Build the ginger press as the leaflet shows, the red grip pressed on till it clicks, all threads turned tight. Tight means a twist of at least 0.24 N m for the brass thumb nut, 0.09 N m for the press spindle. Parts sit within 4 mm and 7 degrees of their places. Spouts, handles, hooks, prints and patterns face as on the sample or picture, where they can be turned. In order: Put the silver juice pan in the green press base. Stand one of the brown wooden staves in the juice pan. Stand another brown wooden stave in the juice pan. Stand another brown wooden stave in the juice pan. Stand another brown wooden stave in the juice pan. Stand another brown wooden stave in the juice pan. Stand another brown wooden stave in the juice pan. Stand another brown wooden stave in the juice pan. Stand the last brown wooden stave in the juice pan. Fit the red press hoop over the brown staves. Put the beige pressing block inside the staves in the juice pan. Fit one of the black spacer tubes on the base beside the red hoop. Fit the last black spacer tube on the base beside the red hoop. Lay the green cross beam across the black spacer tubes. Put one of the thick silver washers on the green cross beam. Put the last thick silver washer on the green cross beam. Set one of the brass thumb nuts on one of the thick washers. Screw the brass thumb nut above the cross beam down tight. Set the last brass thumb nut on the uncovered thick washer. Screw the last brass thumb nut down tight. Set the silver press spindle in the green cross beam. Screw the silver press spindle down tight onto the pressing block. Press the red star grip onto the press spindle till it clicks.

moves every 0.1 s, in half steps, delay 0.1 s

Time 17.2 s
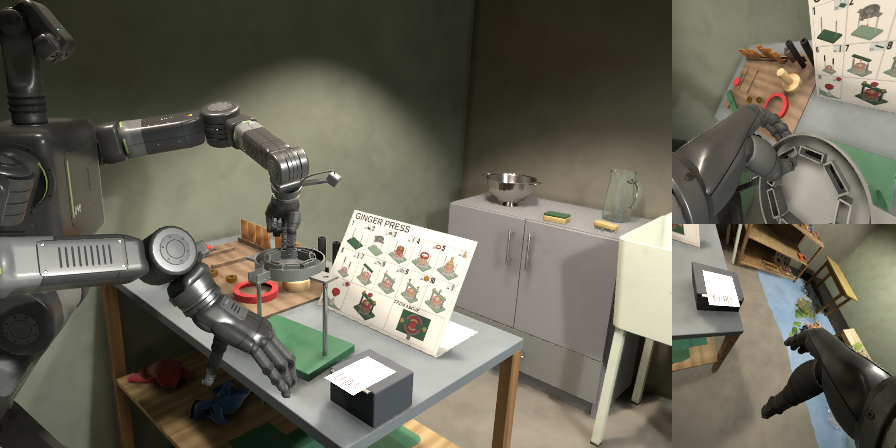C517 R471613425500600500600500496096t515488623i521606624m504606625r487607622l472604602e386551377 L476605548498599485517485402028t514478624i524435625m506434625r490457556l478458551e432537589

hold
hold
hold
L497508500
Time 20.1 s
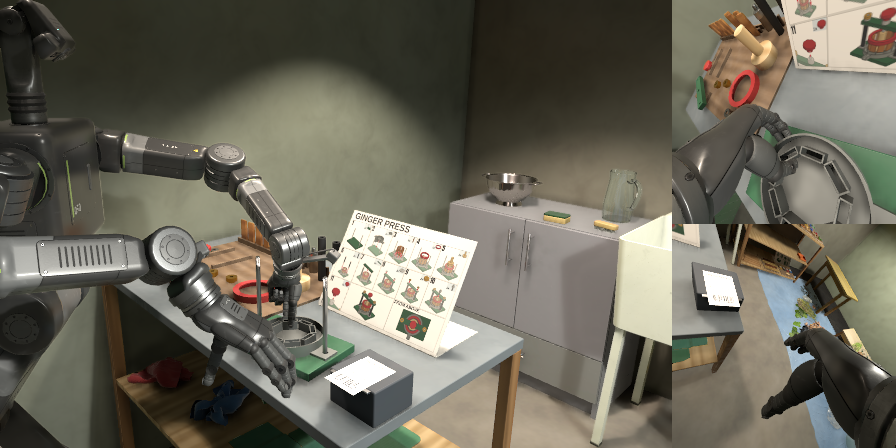C517 R471613425500600500600500496096t515488623i521606624m504606625r487607622l472604602e386551377 L476647548498599485517485402034t514481624i524432625m506432625r490457556l478458551e433563582

L496422510500502500500t500503500r500501504l501502503e501450525
L498414531499506499500t501501500r500502507l501502506e495442543
L496424560499514499500
L495438595499522499500r500500504
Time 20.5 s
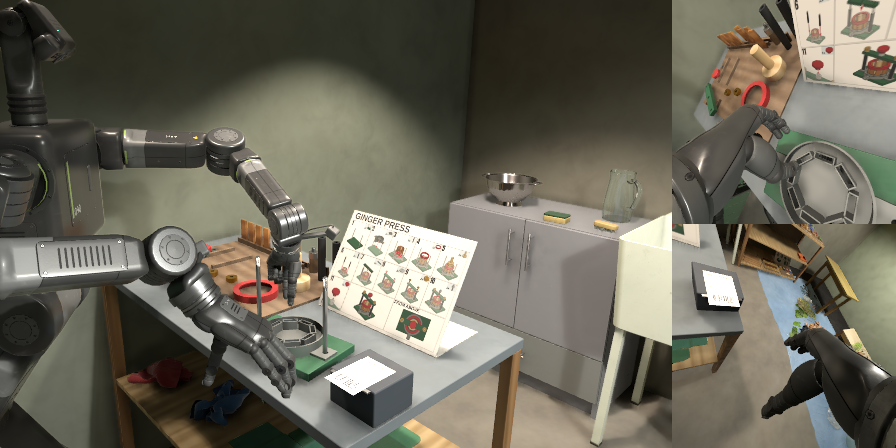C517 R471613425500600500600500496096t515488623i521606624m504606625r487607622l472604602e386552377 L476633551498599485514485402045t515484624i524424625m506424625r490459561l479461556e433554587

L494456619497528500500t500499500r500500502l500500502
L494464630497532500500r500500502l500500502
Re497500497 L493464635499532499500e440462603
L493464632499532499500r500500502e433466596
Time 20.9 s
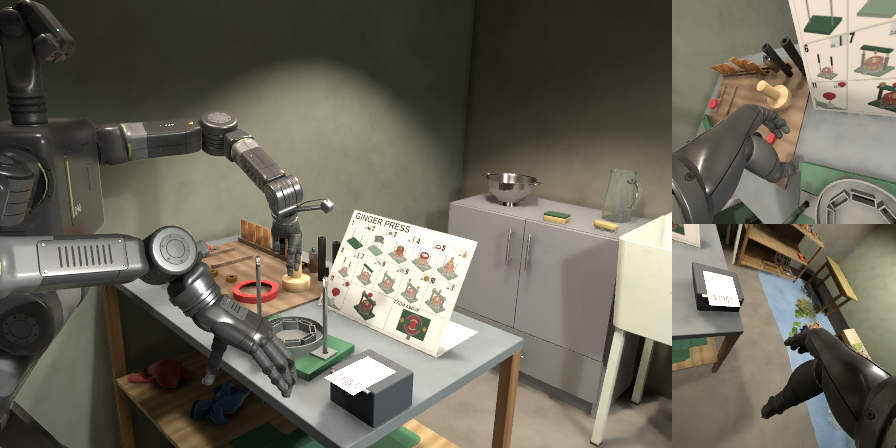C517 R471613426500600500600500496096t515488623i521606624m504606625r487607622l472604602e386551377 L475624575495598483494483402044t515483624i524424625m506424625r490459565l479461559e425545607

L493466632499532499500e428474589
Re500502500 L494474633499534499500e423484584
L495486636499534499500e418492577
L493500637497534500500e421508568
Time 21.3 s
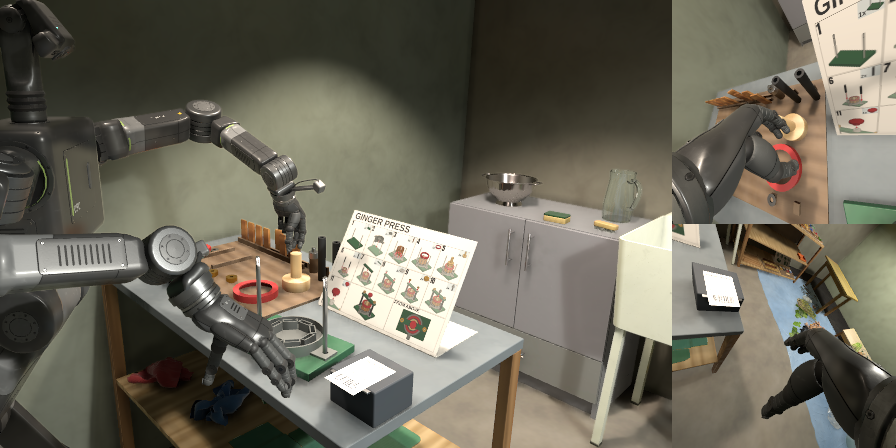C517 R471613425500600500600500496096t515488623i521606624m504606625r487607622l472604602e386551377 L474619601493598484472482406044t515483624i524424625m506424625r490459566l479461559e411540625

L496508634497532500500r500501500e426512557
L495518636497532500500e433514547
L495520636499534499500e437516540
L495520636499534499500e448518531
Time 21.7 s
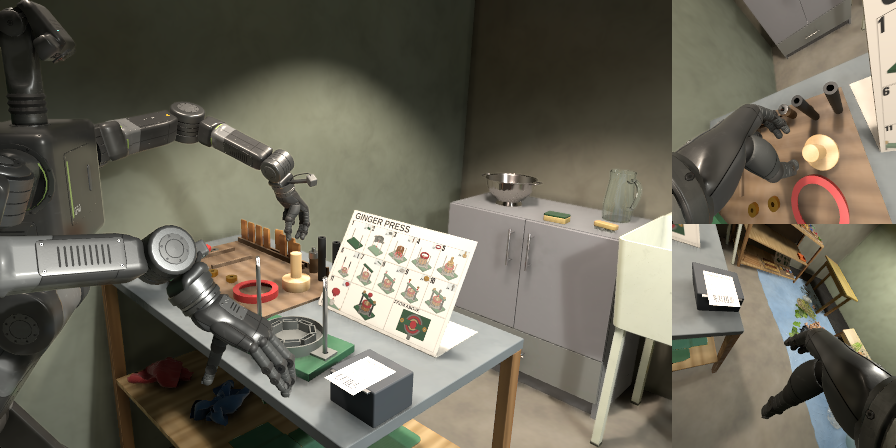C517 R471613425500600500600500496096t515488623i521606624m504606625r487607622l472604602e386552377 L473621628489598483452480415044t515483624i524424625m506424625r490460566l479461559e396542637

L494524630499532499500
L495528612499528499500
L495536589499522499500
L498536551500514500500
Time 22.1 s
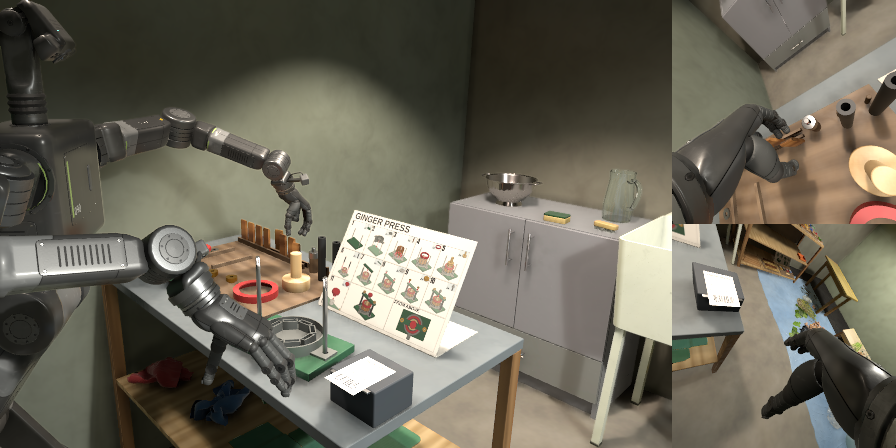C517 R471613426500600500600500496096t515488623i521606624m504606625r487607622l472604602e386552377 L472626652486598484435479427044t515483624i524424625m506424625r490460566l479461559e388546642

L499530521
L502516504501502499500
hold
L499498499
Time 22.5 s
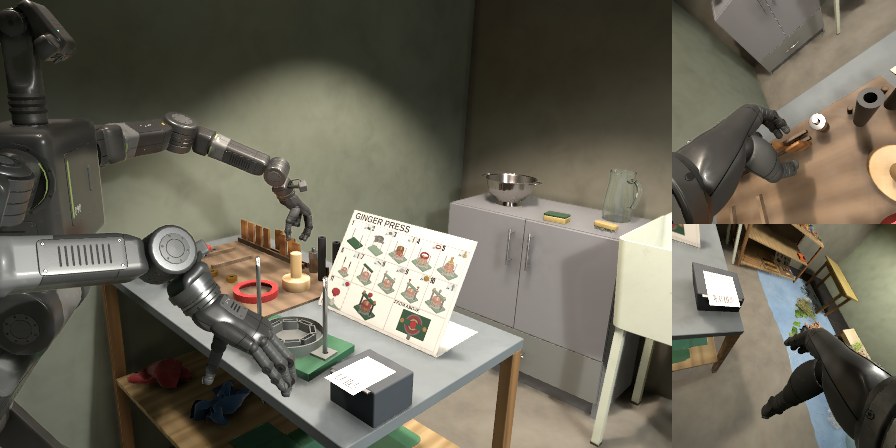C517 R471613426500600500600500496096t515488623i521606624m504606625r487607622l472604602e386552377 L472632657485598485432479430044t515483624i524424625m506424625r490460566l479461559e388549642

hold
hold
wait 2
L501498499
hold
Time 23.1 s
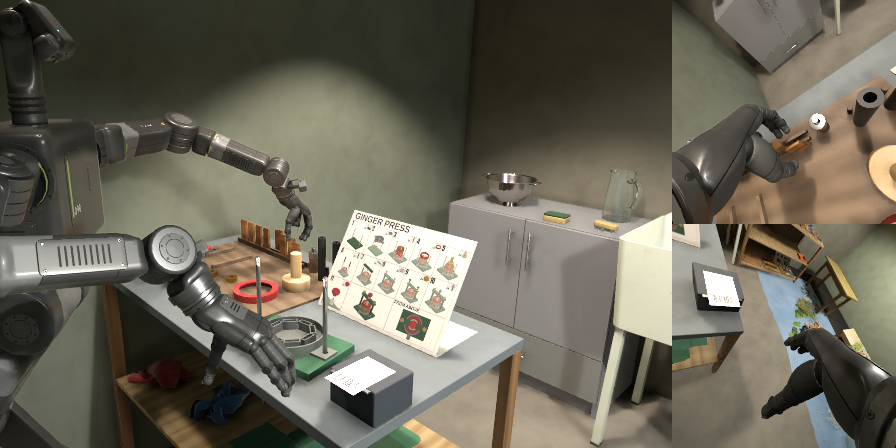C517 R471613426500600500600500496096t515488623i521606624m504606625r487607622l472604602e386552377 L471632657485598485432479430044t515483624i524424625m506424625r490460566l479461559e388549642

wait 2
Lt500497500i500503500m500503500
L499498499t500492500i500508500m500508500
Lt500497500i500501500m500501500
Lt501486497i499506499m500506498r500499498l500500499
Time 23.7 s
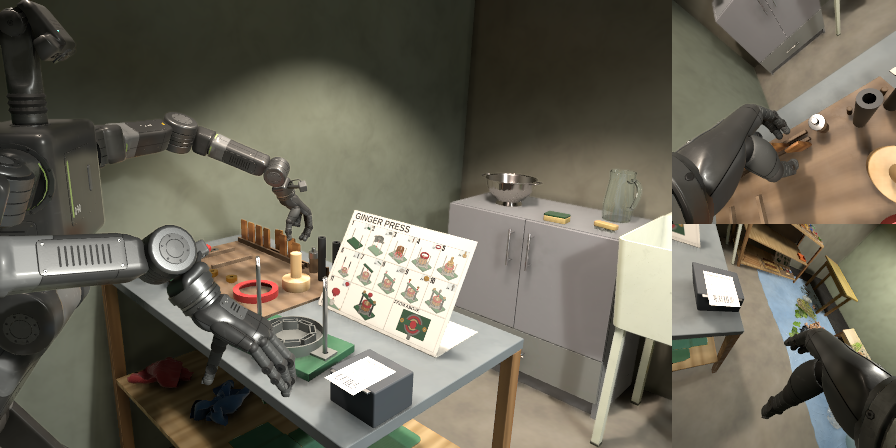C517 R471613426500600500600500496096t515488623i521606624m504606625r487607622l472604602e386552377 L472632657485598485432479430039t515480624i524427625m506427625r490460566l479461559e388549642

L500506500t500498500i500503500m500503500r500499500l500500501
L500518500t500498500
L499530499t499501501i500503500m500503501r500500501
L499534499t500501500i500501500m500501500
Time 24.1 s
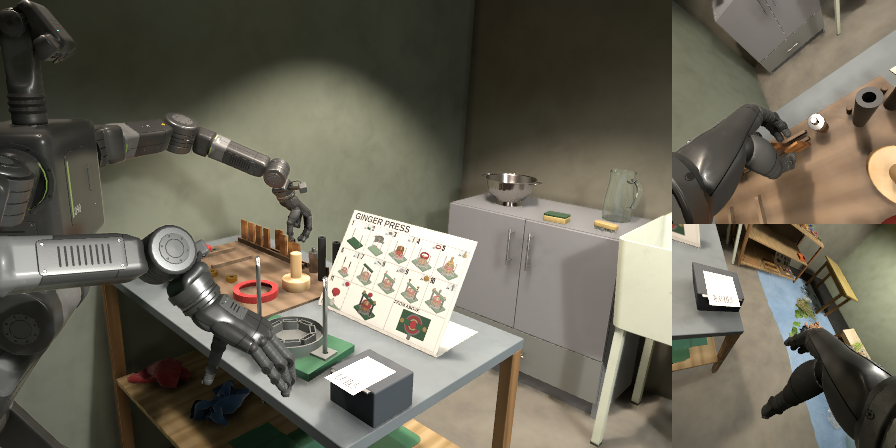C517 R471613425500600500600500496096t515488623i521606624m504606625r487607622l472604602e386552377 L472633657486598485432479430027t515474624i524431625m506432625r490459566l478461560e389550642

L499528499t501486497i499507499m500506498r500500498l500500498
L500518500t500500501i500501500m500502500r500501500l501500500e510504496
L500506500t500495499i500502499m500503499l500500499e508500497
Lt501487496i499507498m500508498r500500498l500500498e504498498
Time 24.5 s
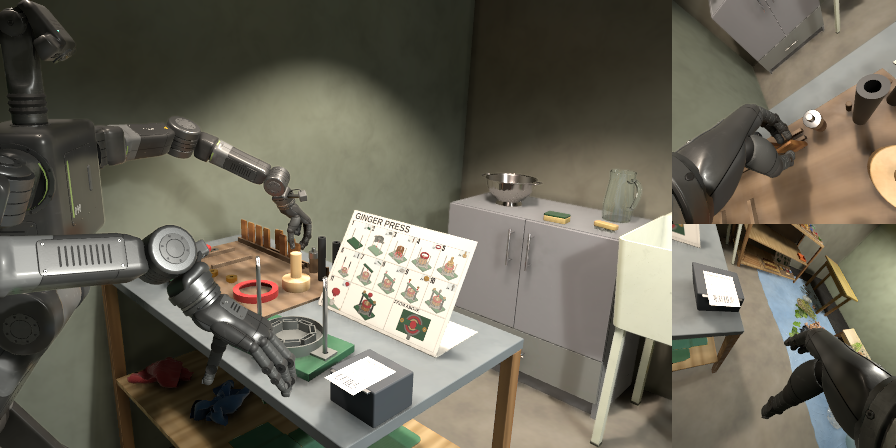C517 R471613426500600500600500496096t515488623i521606624m504606625r487607622l472604602e386552377 L472639657485598485432479430016t516467623i523436625m506436624r490459565l479461559e390552641

Lt500502501i500499501m500499501r499500500l500500501
Lr500500501l500500501
Lt499511503m500494502
Lt499505501
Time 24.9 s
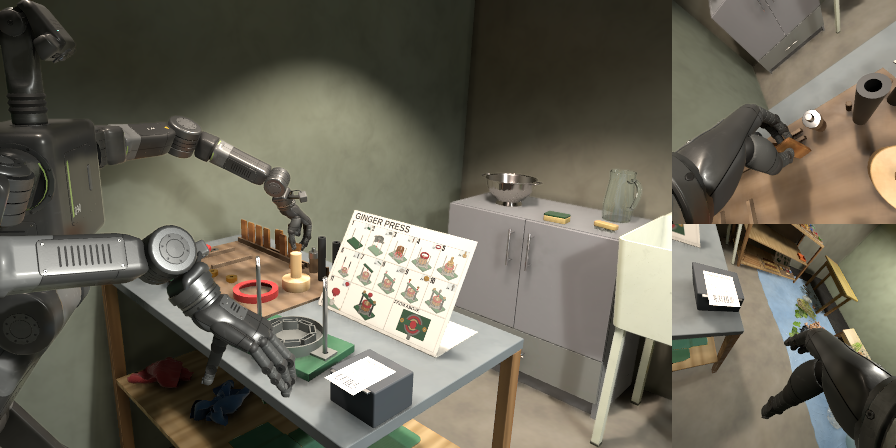C517 R471613425500600500600500496096t515488623i521606624m504606625r487607622l472604602e386552377 L472639657485598485432479430019t515469624i523435625m506436625r490460566l478461560e391552641

Lm500499500
hold
hold
hold
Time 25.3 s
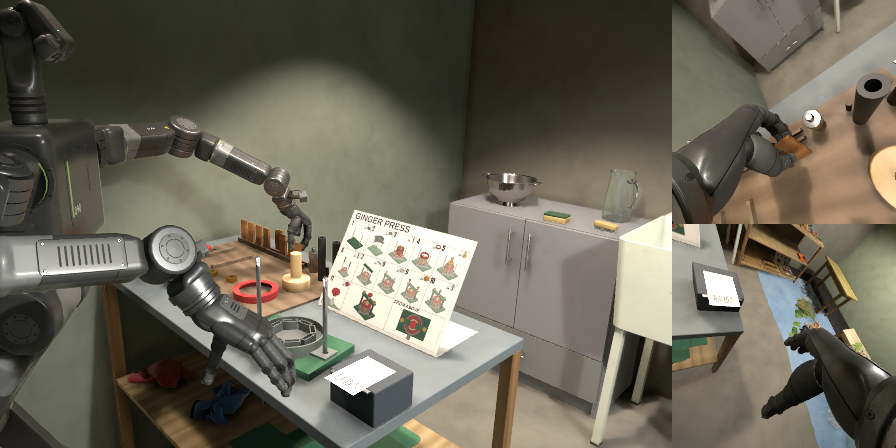C517 R471613426500600500600500496096t515488623i521606624m504606625r487607622l472604602e386552377 L472639657485598485432479430023t515472625i523434626m506434625r490460566l478461560e391552641

hold
hold
hold
hold
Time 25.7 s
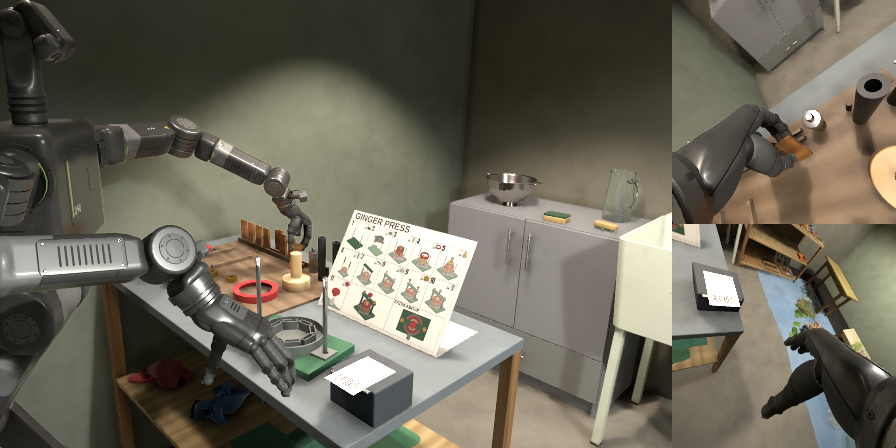C517 R471613426500600500600500496096t515488623i521606624m504606625r487607622l472604602e386552377 L472639657485598485432479430023t515472625i523434626m506434625r490460566l478461560e391552641

hold
hold
hold
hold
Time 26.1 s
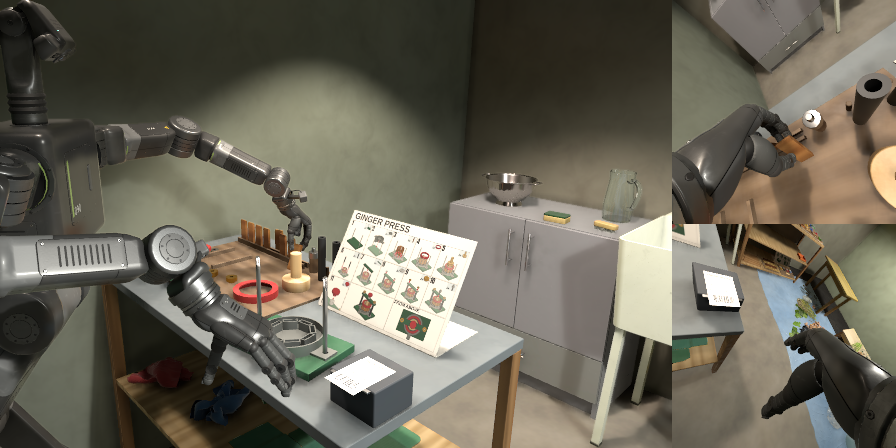C517 R471613426500600500600500496096t515488623i521606624m504606625r487607622l472604602e386552377 L472639657485598485432479430023t515472625i523434626m506434625r490460566l478461560e391552641

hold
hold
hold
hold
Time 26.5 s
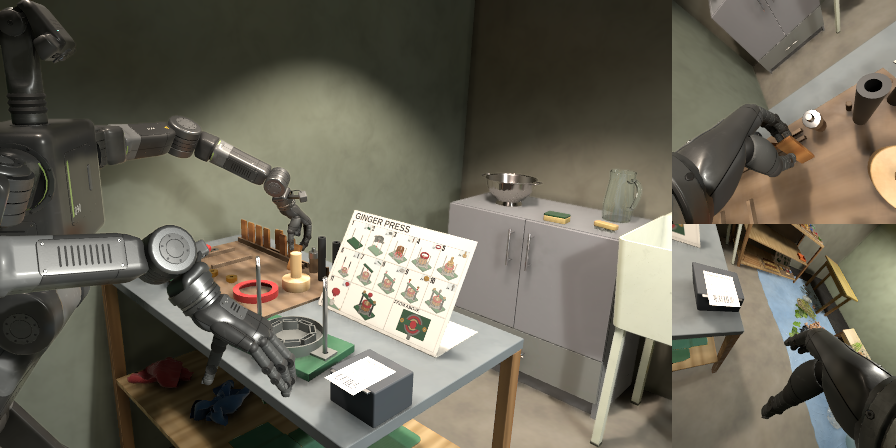C517 R471613426500600500600500496096t515488623i521606624m504606625r487607622l472604602e386552377 L472639657485598485432479430023t515472625i523434626m506434625r490460566l478461560e391552641

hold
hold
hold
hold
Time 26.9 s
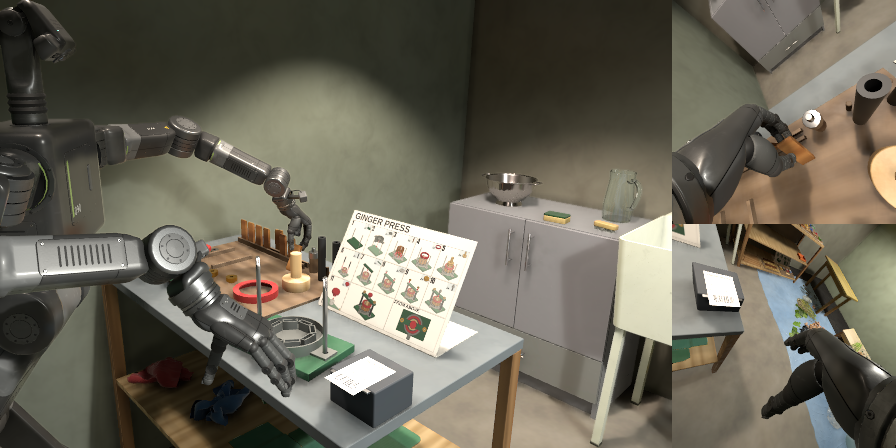C517 R471613426500600500600500496096t515488623i521606624m504606625r487607622l472604602e386552377 L472639657485598485432479430023t515472625i523434626m506434625r490460566l478461560e391552641

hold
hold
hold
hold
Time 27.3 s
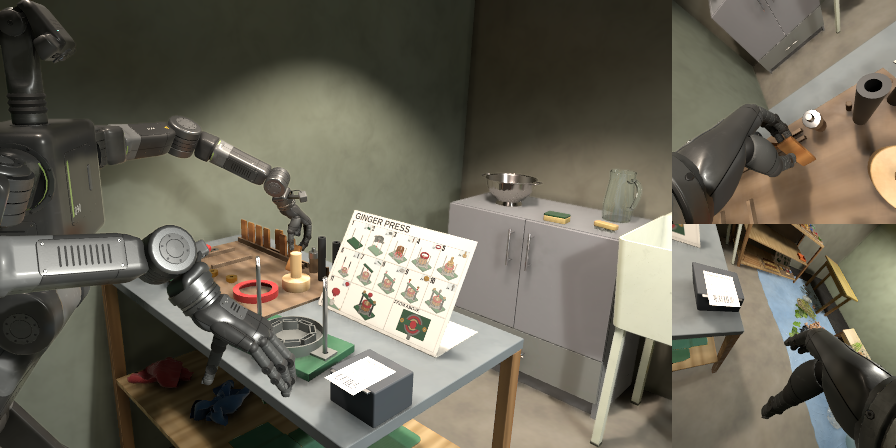C517 R471613426500600500600500496096t515488623i521606624m504606625r487607622l472604602e386552377 L472639657485598485432479430023t515472625i523434626m506434625r490460566l478461560e391552641

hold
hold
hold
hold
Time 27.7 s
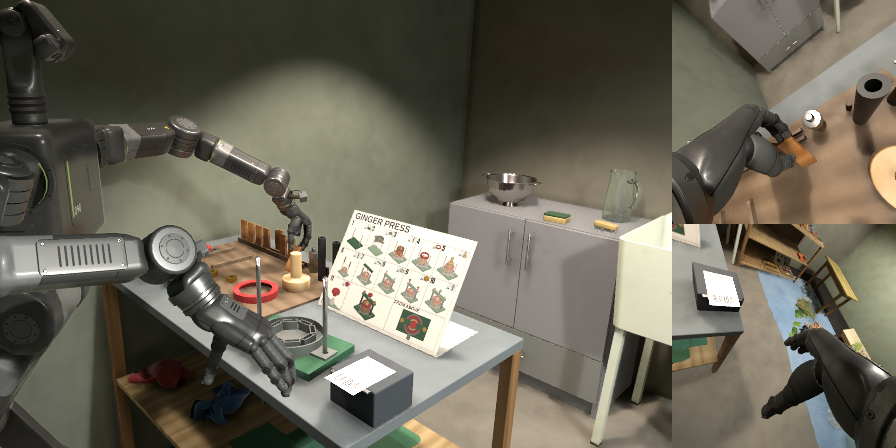C517 R471613426500600500600500496096t515488623i521606624m504606625r487607622l472604602e386552377 L472639657485598485432479430023t515472625i523434626m506434625r490460566l478461560e391552641

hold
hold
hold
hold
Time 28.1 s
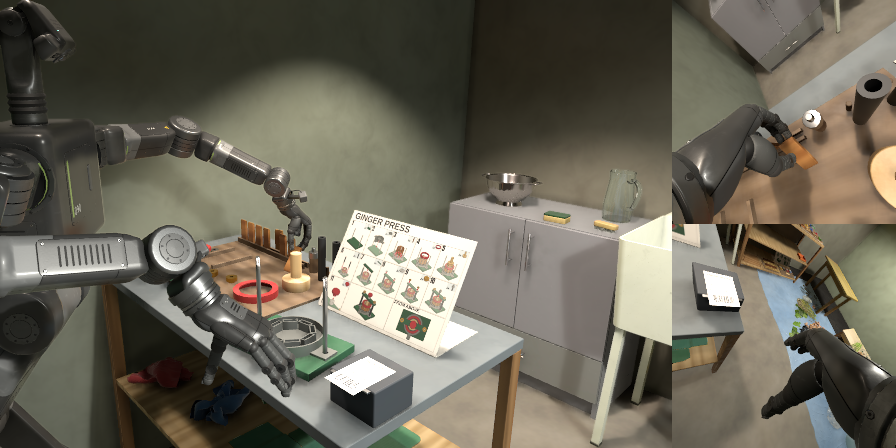C517 R471613426500600500600500496096t515488623i521606624m504606625r487607622l472604602e386552377 L472639657485598485432479430023t515472625i523434626m506434625r490460566l478461560e391552641

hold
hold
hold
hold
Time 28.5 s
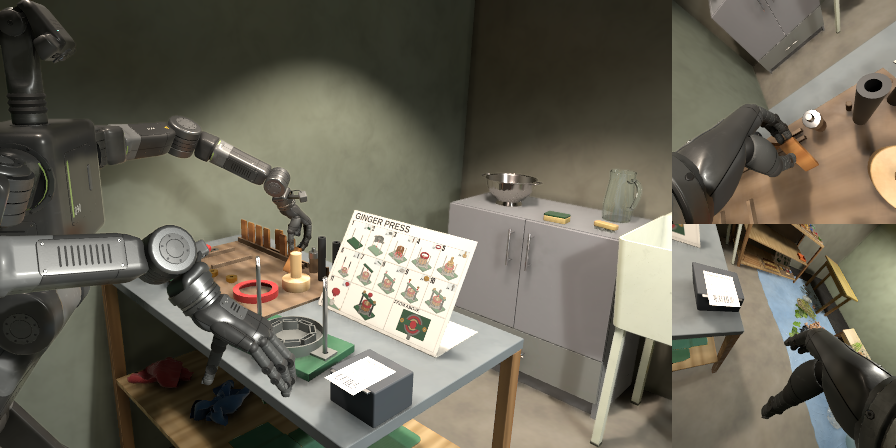C517 R471613426500600500600500496096t515488623i521606624m504606625r487607622l472604602e386552377 L472639657485598485432479430023t515472625i523434626m506434625r490460566l478461560e391552641

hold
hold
Lt500497500i500503500m500502500
Lt500494500i500506500m500505500
Lt500494500m500505500
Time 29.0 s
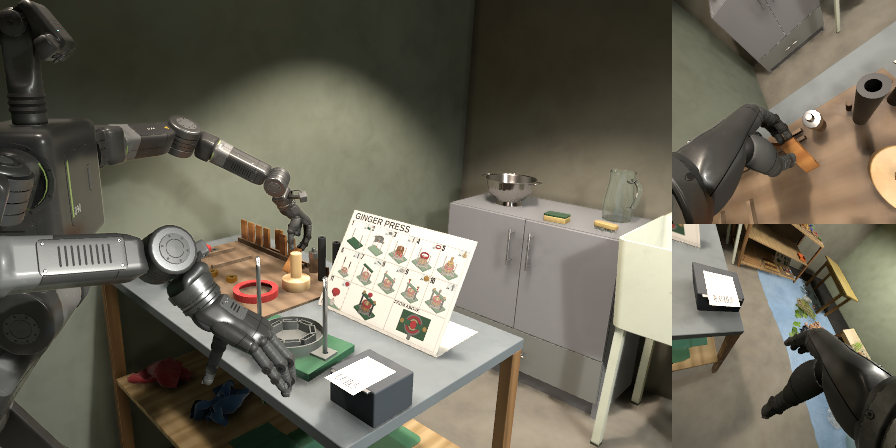C517 R471613426500600500600500496096t515488623i521606624m504606625r487607622l472604602e386552377 L472639657485598485432479430019t515470625i523437626m506436625r490460566l478461560e391552641

Lt500494500i500506500m500505500
Lt500495500i500506500m500505500
Lt500495500i500506500m500505500
Lt500495500i500507500m500505500
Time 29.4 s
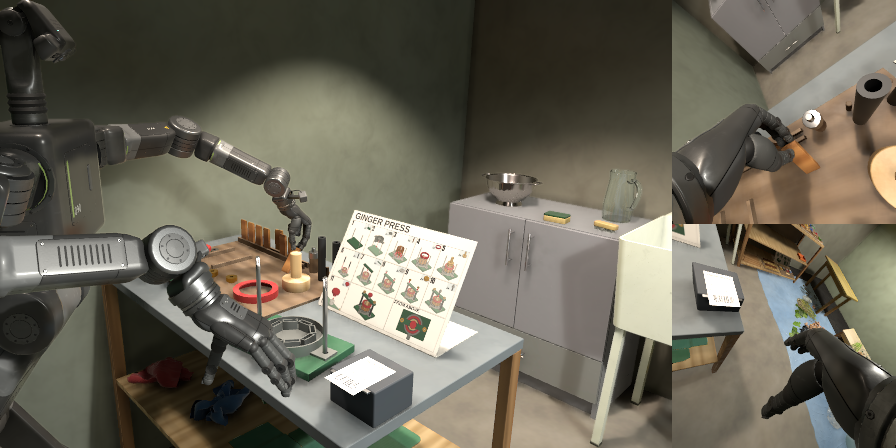C517 R471613426500600500600500496096t515488623i521606624m504606625r487607622l472604602e386552377 L472639657485598485432479430006t515464625i524444626m506442626r490460566l478461560e391552641

Lt500499500i500502500m500506500
Lt501493498i499505498m500503499r500500499
Lt502484494i498507496m500505496r500500497l501500498
Lt502480492i498511496m499508495
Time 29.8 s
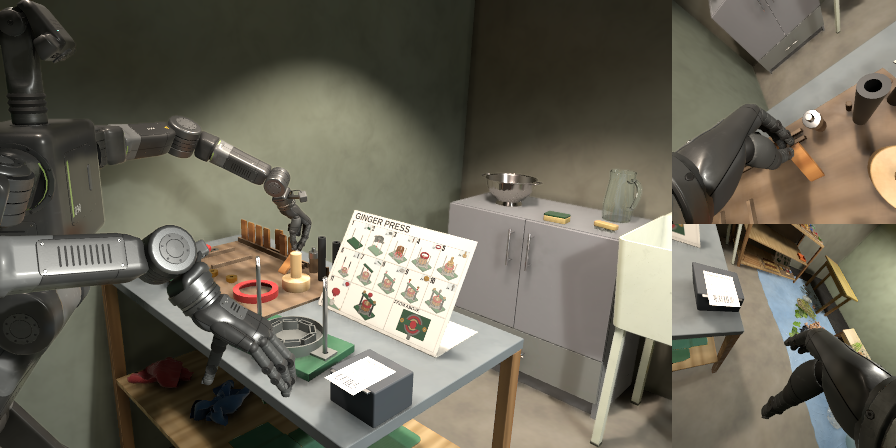C517 R471613426500600500600500496096t515488623i521606624m504606625r487607622l472604602e386552377 L472639657485598485432479430000t515460624i523448625m506447625r490460566l478461560e391552641

L500490500t502483494r500500497l501500497
L499476499t502484494i498510497r500500497l501500497
L500450497t502484493m500506497r500500497
L500426494500502500500t502483493i497510496m500507497r500500497l500500498
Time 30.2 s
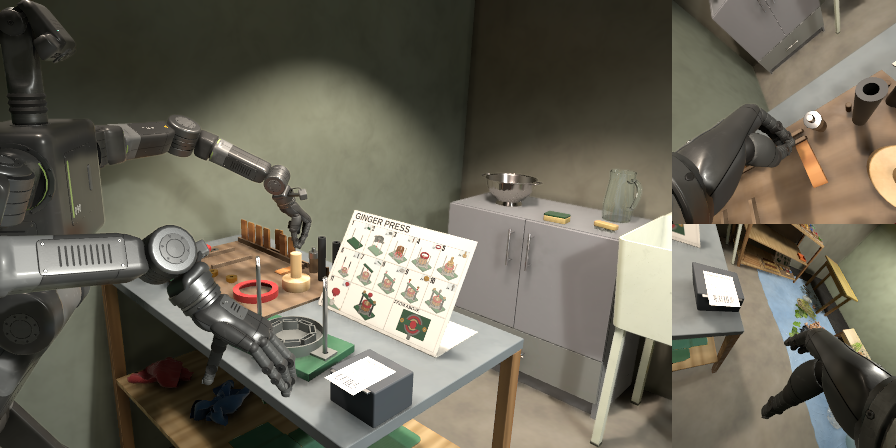C517 R471613426500600500600500496096t515488623i521606624m504606625r487607622l472604602e386552377 L472636657486598485432479430000t515455623i524449625m505449623r491460562l479461556e390551641

L505412472500512500500r500500497l500500498
L510414443501522501500t501489496i497507497m500504499l500500498e489464503
L518426409504534501500t500497499i498503499m500501500r500499497l500499498e500464497
L524438385504542501500t500500499i499502499m500499500l500499498e514470491
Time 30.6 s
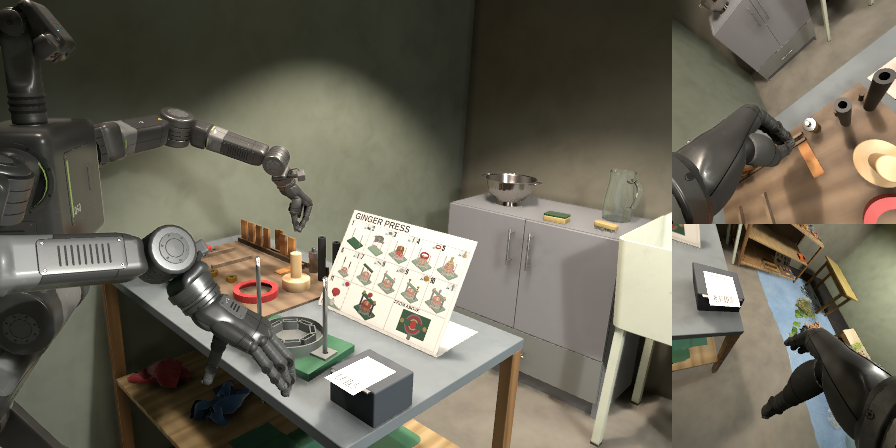C517 R471613426500600500600500496096t515488623i521606624m504606625r487607622l472604602e386551377 L473620649484598487425480437000t515455623i524449625m506449624r491460559l479461554e386546643

L528448369504548501500t500499499i500502499m499499500r499498500l500499499e525476485
L528448366504548501500l500499501e532476481
L527450368504548501500r499499502l500500502e540474475
L525450369504548501500m500501500e540472472
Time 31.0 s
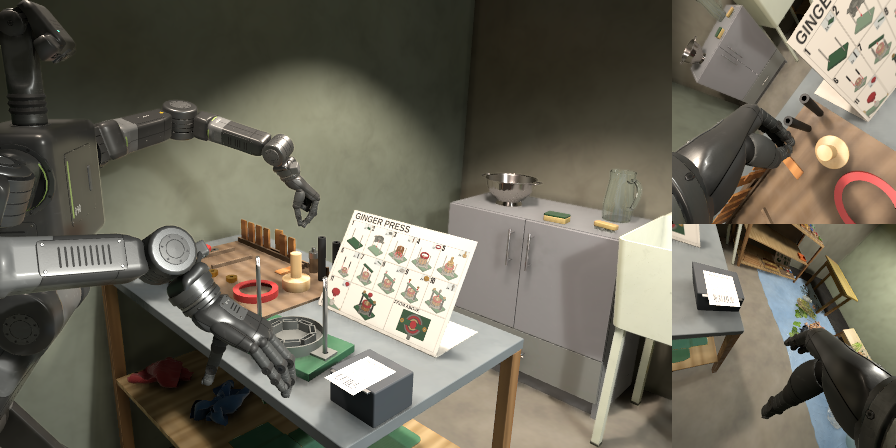C517 R471613425500600500600500496096t515488623i521606624m504606625r487607622l472604602e386552377 L479609621481598498408481467000t515457623i524449625m505448624r490459559l478459553e393539639

L518456368504548501500r500500501e543476469
L507466368503546500500m501501500r500500501e540480469
L490478363503546500500e536482471
L476494363504546498500l501500501e531484474
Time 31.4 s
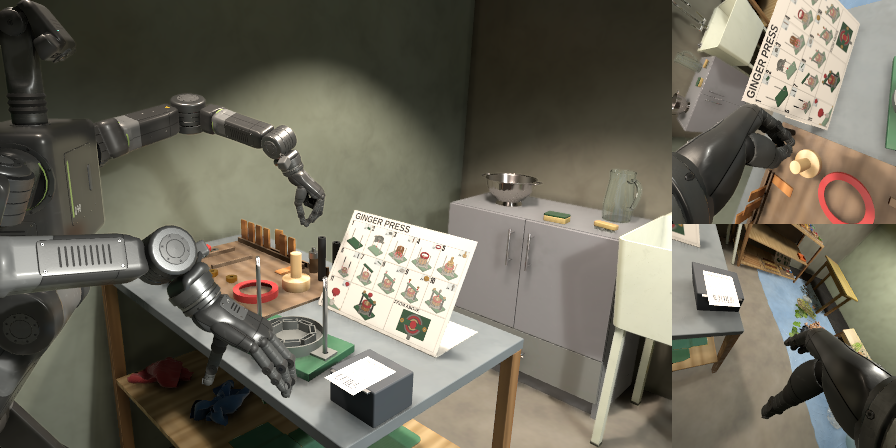C517 R471613425500600500600500496096t515488623i521606624m504606625r487607622l472604602e386551377 L482602598481598506402481494000t515457623i524449625m506448625r490459560l478460554e399535634

L464504364503546497500e533490471
L459506364503546497500t500497500e536494468
L459506364501546499500e542490459
L459508364503544500500i499503499
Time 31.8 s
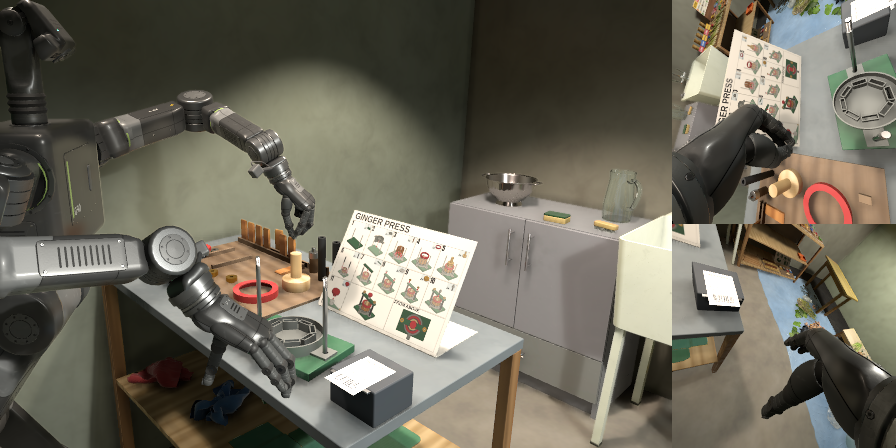C517 R471613425500600500600500496096t515488623i521606624m504606625r487607622l472604602e386552377 L475603571486598515405483525000t515457624i524449625m506448625r490459560l479460555e406533628

L460510368503544497500
L462514372503542497500
L468534397501534499500
L476562427501524499500e541526451
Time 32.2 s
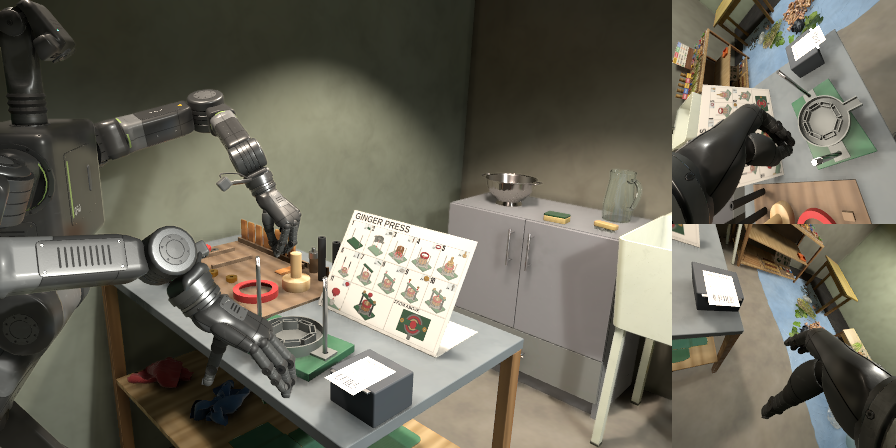C517 R471613425500600500600500496096t515488623i521606624m504606625r487607622l472604602e386552377 L469605545493598521416483551000t515457624i524449625m506448625r490459560l479460555e416532617

L486586465500514500500
L493594487
L499580501
L499552501
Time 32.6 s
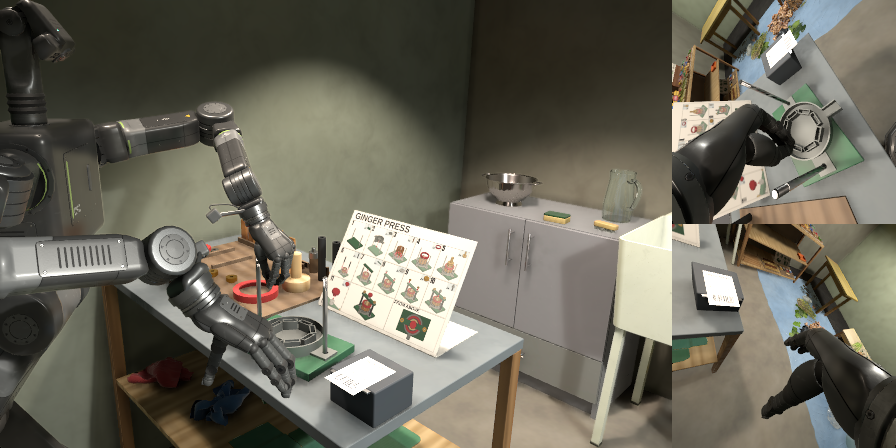C517 R471613425500600500600500496096t515488623i521606624m504606625r487607622l472604602e386552377 L466622537494597522421482558000t515457624i524449625m506448625r490459560l479460555e423540610

L500524503
hold
hold
hold
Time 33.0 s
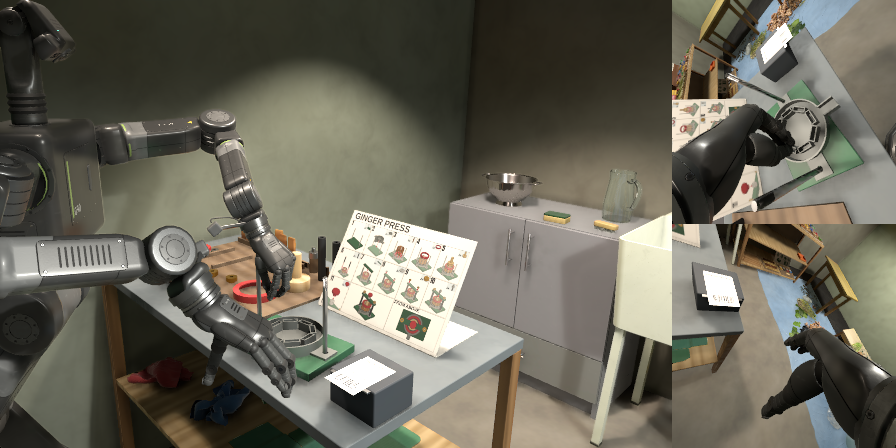C517 R471613425500600500600500496096t515488623i521606624m504606625r487607622l472604602e386552377 L466627537494597522421482558000t515457624i524449625m506448625r490459560l479460555e424545610

hold
L499498501
hold
hold
L497498503
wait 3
L499482501i499502500
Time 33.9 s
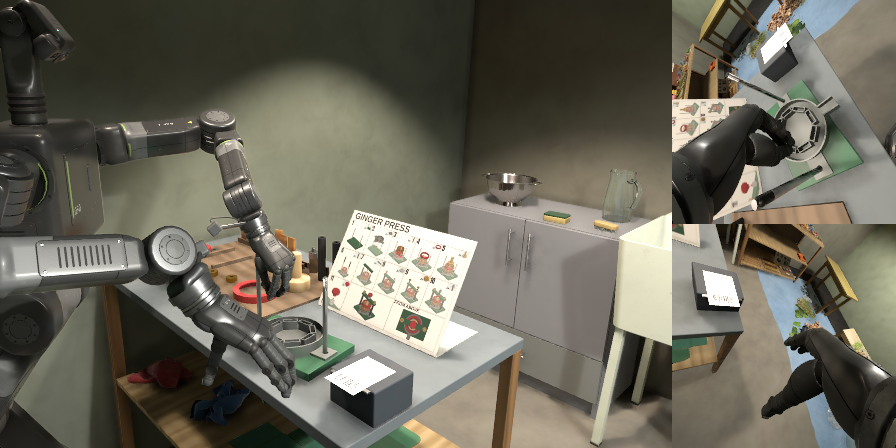C517 R471613425500600500600500496096t515488623i521606624m504606625r487607622l472604602e386552377 L466627538494597522421482558000t515457624i524449625m506448625r490459560l479460555e424545610

L499460501t500503500i500497500m500496500r500500502l500500501e496470502
L500430506t500511500i501490500m500490500r500501504l500500502e489452509
L502412513t500514500i501487499m500487500r500501505e483444512
L511418535501500496500t500512500i500487500m500490501r500501503l500500502
